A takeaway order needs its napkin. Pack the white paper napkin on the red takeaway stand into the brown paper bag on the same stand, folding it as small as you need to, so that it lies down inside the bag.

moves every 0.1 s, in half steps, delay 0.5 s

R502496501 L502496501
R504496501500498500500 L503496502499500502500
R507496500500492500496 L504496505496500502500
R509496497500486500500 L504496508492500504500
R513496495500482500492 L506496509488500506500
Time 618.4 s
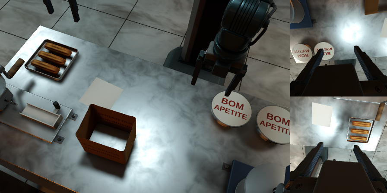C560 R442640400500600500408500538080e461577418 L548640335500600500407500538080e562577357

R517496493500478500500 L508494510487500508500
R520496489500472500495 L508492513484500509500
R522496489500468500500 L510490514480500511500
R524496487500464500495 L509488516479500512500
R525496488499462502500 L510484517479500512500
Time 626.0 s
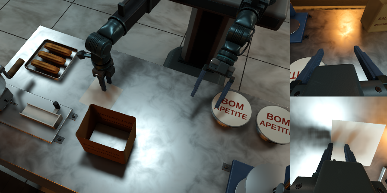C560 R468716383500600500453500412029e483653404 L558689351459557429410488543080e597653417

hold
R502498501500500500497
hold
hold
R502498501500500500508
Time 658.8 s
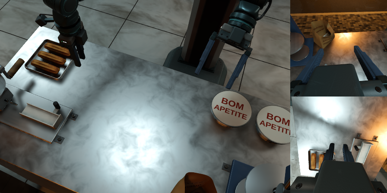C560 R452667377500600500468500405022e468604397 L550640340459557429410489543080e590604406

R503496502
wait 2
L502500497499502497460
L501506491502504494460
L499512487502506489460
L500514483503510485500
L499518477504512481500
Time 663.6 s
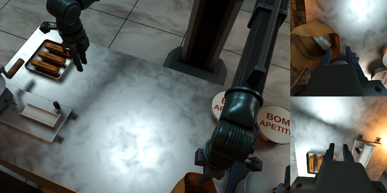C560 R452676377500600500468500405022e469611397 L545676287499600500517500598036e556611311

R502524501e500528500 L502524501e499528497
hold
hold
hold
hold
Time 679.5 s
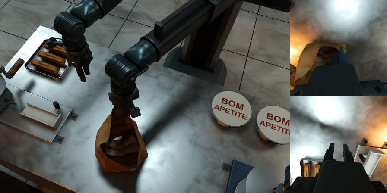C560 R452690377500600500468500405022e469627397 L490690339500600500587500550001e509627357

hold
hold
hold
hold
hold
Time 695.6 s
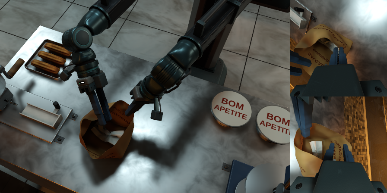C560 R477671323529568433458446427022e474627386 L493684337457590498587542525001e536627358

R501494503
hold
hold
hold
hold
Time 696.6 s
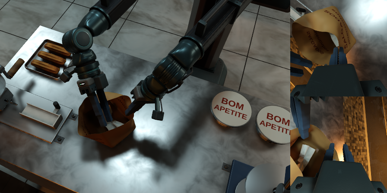C560 R477670322529568433458446427022e474627385 L493684337456590498587543525001e537627358

hold
hold
hold
hold
hold
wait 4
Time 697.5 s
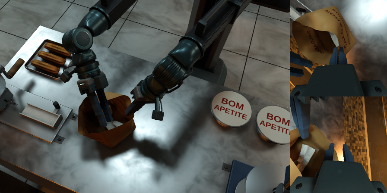C560 R477671322529568433458446427022e474627385 L493684337456590498587543525001e536627358

hold
hold
hold
hold
hold
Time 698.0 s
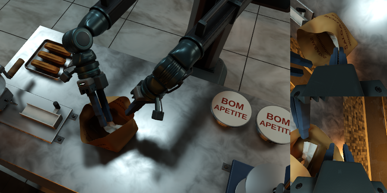C560 R477671322529568433458446427022e474627385 L493684337456590498587543525001e536627358

hold
hold
hold
hold
hold
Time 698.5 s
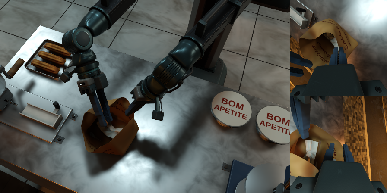C560 R477671322529568433458446427022e474627385 L493684337456590498587543525001e536627358

hold
hold
hold
hold
hold
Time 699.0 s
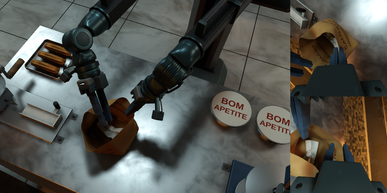C560 R477671322529568433458446427022e474627385 L493684337456590498587543525001e536627358

hold
hold
hold
hold
hold
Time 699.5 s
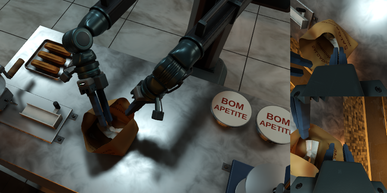C560 R477671322529568433458446427022e474627385 L493684337456590498587543525001e536627358

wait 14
R501504503504500501500
R501512506511502502500
R501524506518504505500
R500532507524504507503
R500538507530506509500
R500540510534506511504
R502538511534508511500
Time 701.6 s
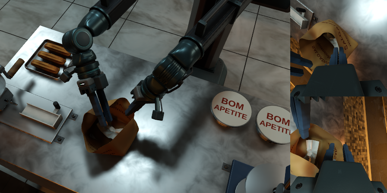C560 R477671322529569434458447427022e474627385 L493684337456590498587543525001e536627358

R499532512534508511500
R500528510535508512500
R499524512535508512503
R500518510535508512500
R499512512533508513500
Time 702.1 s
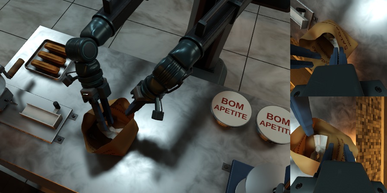C560 R477680324521584450458462418026e477627377 L493684337456590498587543525001e536627358

R500508510531508512500
R499504509526506511500
R501500506520504509500
R502498504515504506500
R502496504508502503500
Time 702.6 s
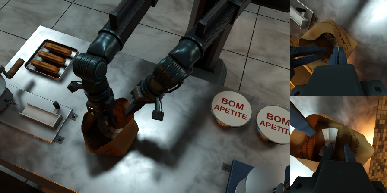C560 R477689326509597478454484413029e483627363 L493684337456590498587543525001e536627358

R501496503
hold
hold
hold
R502502501e498508499 L502502501e500508500
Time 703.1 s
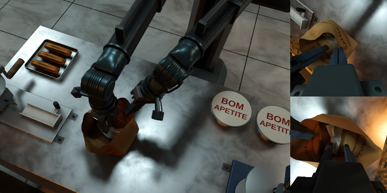C560 R476690328500600499450499413029e487627352 L493684337456590498587543525001e536627359

R502516501e498520499 L502516501e500520500
R502528501e498532499 L502528501e500532500
R502528501e498534499 L502528501e500534500
R501516503e498522499 L502516501e500522500
hold
hold
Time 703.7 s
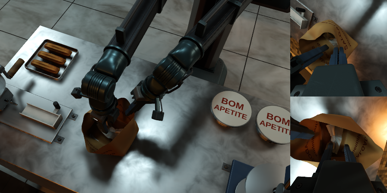C560 R476691328500600500450500413029e488628351 L493685337456590498587543525001e536628358

hold
L501496503
hold
R502496501
hold
hold
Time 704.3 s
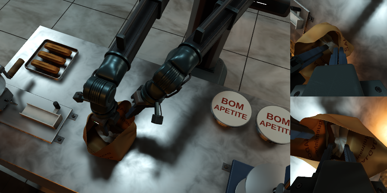C560 R476697328500600500450500413029e487634351 L493690337456590498587543525001e537634358

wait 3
R502496501500500500533 L502496501499500502500
R501496498 L502492501497500505500
L502486501493498510500
R502494497500498500500 L502478501490498515500
R502494497500496500500 L503472502486498520500
R503496495 L503468502485496521500
R503496495500498500500 L502468501486496520500
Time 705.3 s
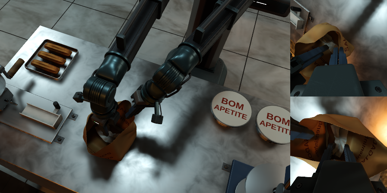C560 R476697328500600500450500413029e487634351 L493690337456590497586543525001e537634359

R503496495500498500500 L501470503490498518500
L501474503493498514500
R501494498499498502500 L502482501494498508500
hold
hold
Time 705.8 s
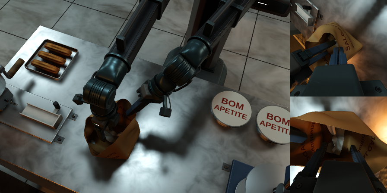C560 R477697327500600500452500412062e487634350 L493685337443581487578558522001e544634365

R501496503
hold
hold
R502496501
hold
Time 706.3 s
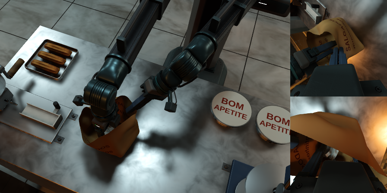C560 R477697326500600500453500412062e488634349 L493681337437575482573566520001e548634368

hold
hold
R502504501e497508498 L499504502e498508496
R502518501e497522498 L499518502e498522496
R502532501e497536498 L502532501e499536497
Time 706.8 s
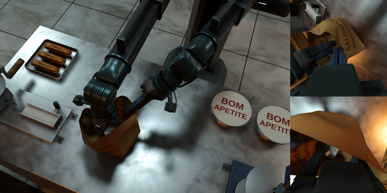C560 R477697326499600500453500412062e488634349 L493681337437575483573566520001e548634368

R502536501e497540498 L502536501e499540497
R501526503e498530499 L502526501e499530497
R501510503 L501510503e499514497
hold
hold
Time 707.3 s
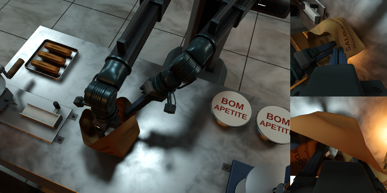C560 R477700326500600500453500412062e488636349 L493684337437575483573566520001e548636368

R502494501
L502496501
hold
hold
hold
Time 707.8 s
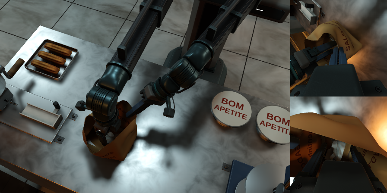C560 R477705326499600500453500412062e488642349 L493689337437575483573566520001e548642368

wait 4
L502486501498502506500
L502476501496502512500
L502468501496500517500
L502464501495500518500
L502464501495500518500
L502470501497500515500
L501480503498500511500
hold
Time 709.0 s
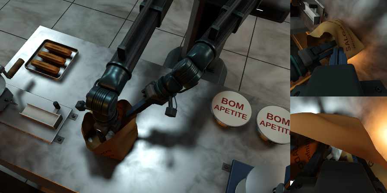C560 R477705326499600500453500412062e488642349 L493687337432571482569570518001e550642369

L502494501
hold
hold
R502498501 L502500501
R502510501e497514498 L502512501e498514499
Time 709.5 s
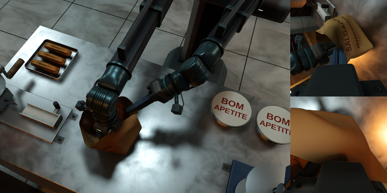C560 R477705326500600500453500412062e488642349 L493681337424562480560579516001e555642370

R502526501e497530498 L501528503500500500500e498530499
R502538501e497542498 L501538503e498542499
R502536501e497540498 L502538501e500540500
R502524501e497530498 L502526501e500530500
R501508503
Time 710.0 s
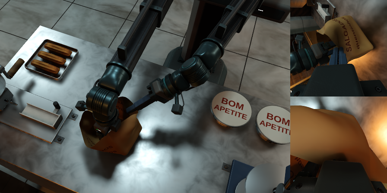C560 R477705326499600500453500412062e488642349 L493681337424562480559579516001e556642370

hold
hold
hold
hold
hold
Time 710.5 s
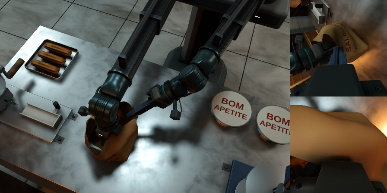C560 R477714326500600500453500412062e488651349 L493690337424562480560579516001e556651370

R502496501
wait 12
R502496501500500500495
hold
hold
hold
R502496501500500500495
hold
R502496501500500500495
hold
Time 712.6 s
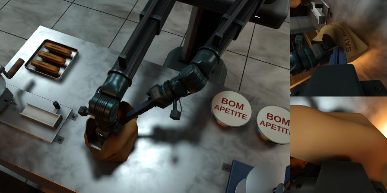C560 R477714326500600500453500412061e488651349 L493690337424562480560579516001e556651370

R501496503500500500495
hold
R499496502500500500495
R500496500
R502496501500500500495
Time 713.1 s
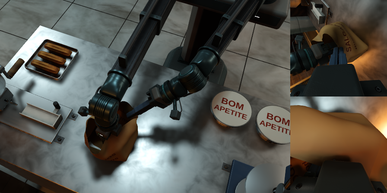C560 R477714326500600500453500412047e488651349 L493690337424562480560579516001e556651370

hold
R502496501500500500495
hold
R502496501500500500495
hold
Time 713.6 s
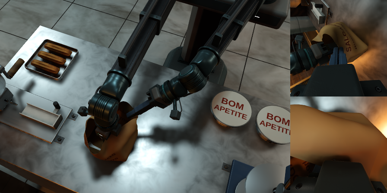C560 R477714326500600500453500412037e488651349 L493690337424562480560579516001e556651370

R502496501500500500495
hold
R501496503500500500495
hold
R500496500498500499496
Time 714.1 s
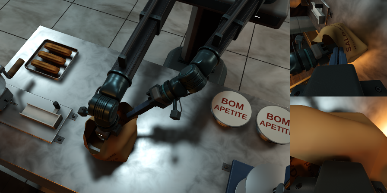C560 R477714326500600500453500412022e488651349 L493690337424562480560579516001e556651370

R500496500
R502496501499500502497
hold
hold
hold
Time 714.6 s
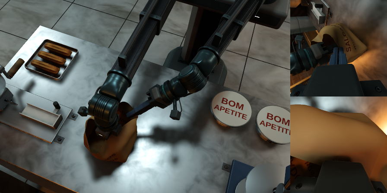C560 R477714326500600501453500412013e488651349 L493690337424562480560579516001e556651370

R501496503500500500497
hold
hold
hold
hold
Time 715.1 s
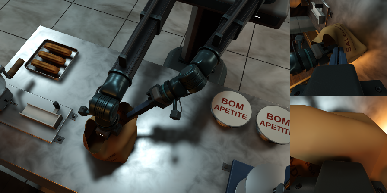C560 R477714326500600500453500412004e488651349 L493690337424562480560579516001e556651370

R502488501500500500504e498494496 L502490501e500494500
R502474501e498480496 L502474501e500480500
R502458501e498464496 L502460501e500464500
R502452501e498458496 L502452504e500458500
R500456500e498462496 L502456504e500462500
R502464501e498472496 L502466504e498472499
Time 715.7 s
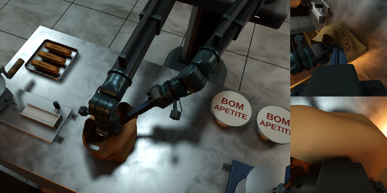C560 R477714326500600500453500412003e488651349 L493690337424562480560579516001e556651370

hold
R501484503
hold
hold
hold
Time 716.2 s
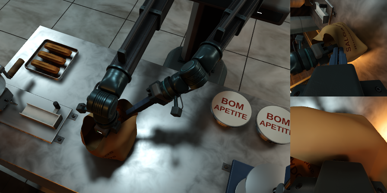C560 R477708326500600500453500412003e488645349 L493684337424562480559579516001e556645371

hold
hold
L502508501502500494500
L502518501504500488500
L502526501504500483500
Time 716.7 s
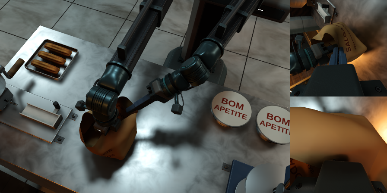C560 R477705326500600500453500412003e488641349 L493681337424562480560579516001e556641370

L501528503504500481500
L501526503505500482500
L502520501503500485500
L504510501501500491500
hold
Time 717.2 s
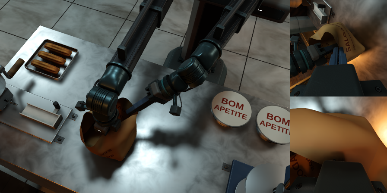C560 R477705326500600500453500412003e488642349 L493684337428566481564575517001e554642370

hold
hold
hold
hold
hold
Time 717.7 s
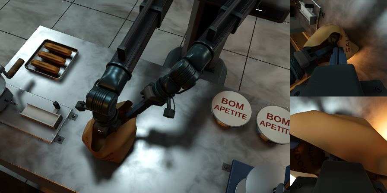C560 R477705326500600500453500412003e488642349 L493690337436575483573566519001e549642368

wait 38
L501488503499500504500
L501480503498500511500
L502474501497500515500
L502474501497500515500
L502482501
hold
hold
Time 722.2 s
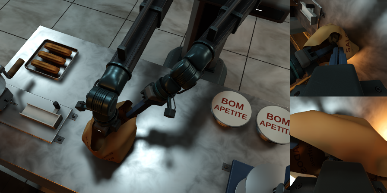C560 R477705326500600500453500412003e488642349 L493689337435574483571567519001e549642368

hold
L501496503
R502504501e498508496 L501504503e497508501
R502516501e498520496 L501516503e497520501
R502526501e498530496 L502526501e498530499
R502524501e497528498 L502524501e498528499
R502512501 L502512501e498516499
